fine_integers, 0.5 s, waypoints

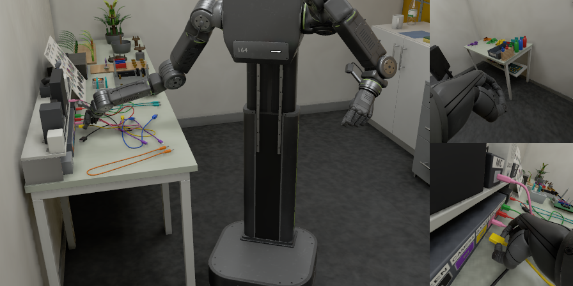R 86 -763 20, 19 -42 -89, -86 -50 5, 4, tips 16 27 91, 15 50 92, 6 38 53, -8 35 48, -18 34 43. L 419 303 261, 4 -50 -87, -100 -9 0, 0, tips 14 -36 90, 16 -45 92, 5 -37 57, -8 -35 51, -18 -34 46. Base. Camera 1820 343 827, -87 -27 -41, -28 96 -3
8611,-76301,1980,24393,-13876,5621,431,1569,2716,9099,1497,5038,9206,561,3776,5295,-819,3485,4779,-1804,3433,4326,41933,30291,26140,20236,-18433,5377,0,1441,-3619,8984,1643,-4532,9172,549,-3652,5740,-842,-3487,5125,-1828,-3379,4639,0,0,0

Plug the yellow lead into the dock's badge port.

8966,-76623,2062,24556,-13383,5338,0,1872,5348,7131,2196,2439,6909,561,3778,5285,-824,3497,4754,-1776,3437,4325,41931,30302,26138,20234,-18431,5379,0,1460,-3831,8873,1604,-4262,9048,550,-3652,5741,-842,-3487,5125,-1828,-3379,4639,0,-1,0
